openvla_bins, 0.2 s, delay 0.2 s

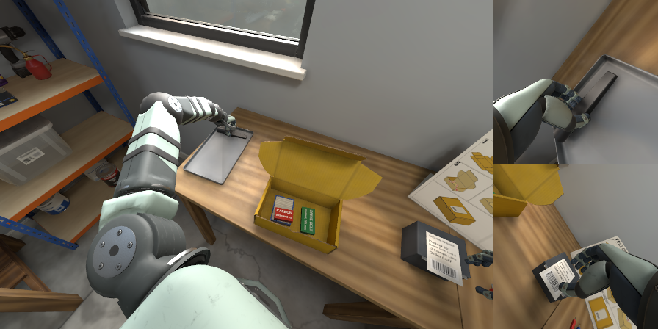R 493 237 391, 4 45 89, 20 -88 43, 40, tips 12 13 104, 17 66 105, 3 65 105, -11 66 102. L -78 -159 895, 0 61 79, -40 73 -56, 23, tips 13 -21 104, 18 -57 105, 3 -57 105, -10 -56 102. Base. Head 37 52. Camera 624, 0 -62 -78

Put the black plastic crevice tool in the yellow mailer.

128 128 128 128 128 128 125 128 128 128 128 128 128 128 128 128 128 128 128 128 118 114 128 127 127 28 128 128 128 128 128 128 128 128 128 128 128 128 128 128 128 128 128
